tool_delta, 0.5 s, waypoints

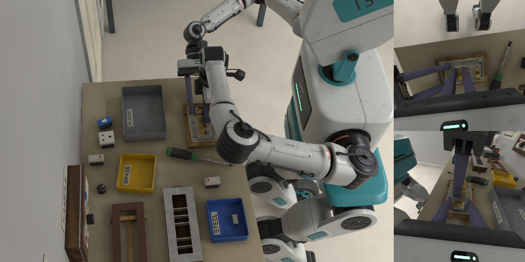R 79 1214 987, 11 51 -85, -99 0 -13, 50. L 96 1197 950, 0 100 0, 13 0 -99, 18. Base. Camera 1243, 4 80 59, 100 -5 0

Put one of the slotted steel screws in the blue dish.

R492499504500498500500 L499500498500500500487 B500500500
